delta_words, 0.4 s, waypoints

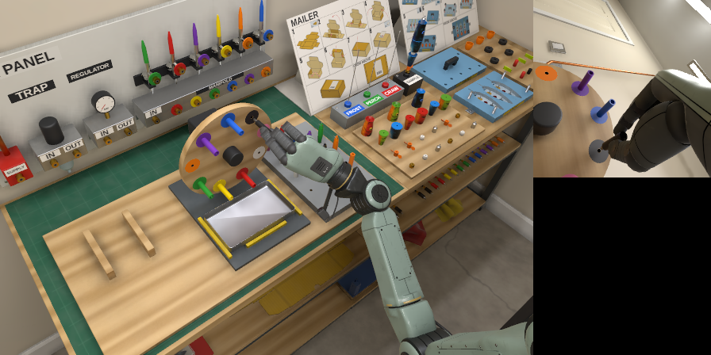R 25 670 734, -64 -5 77, -53 -70 -48, 1, tips 19 41 148, 22 68 150, 8 54 76, -13 52 68. Base. Camera 1732, 2 74 67, 100 -3 0

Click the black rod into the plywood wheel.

R left 2 down 1 away 2 tipnear 1 cw 1 tipright 1 close 1t502510497i501491497m500500500r500500500 B500500500
